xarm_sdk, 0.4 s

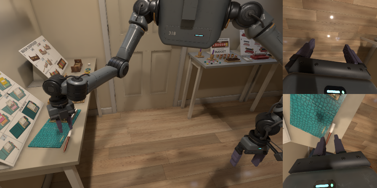R 595 -416 852, 10 -1 -99, -84 54 -9, 30. L 413 355 747, 15 -5 -99, 42 -90 11, 94. Base. Camera 940 70 1361, -78 -29 -55, -35 94 1
right.set_servo_cartesian([594.6, -416.3, 851.6, -174.6, 2.6, -122.3])
right.set_gripper_position(270)
left.set_servo_cartesian([413.1, 355.4, 746.5, 173.6, -6.5, 25.5])
left.set_gripper_position(850)
base.move(0.0, 0.0, 0.0)

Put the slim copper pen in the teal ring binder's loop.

right.set_servo_cartesian([579.0, -425.2, 846.6, -176.9, 8.1, -139.0])
left.set_servo_cartesian([412.7, 355.4, 746.1, 173.6, -6.5, 25.5])
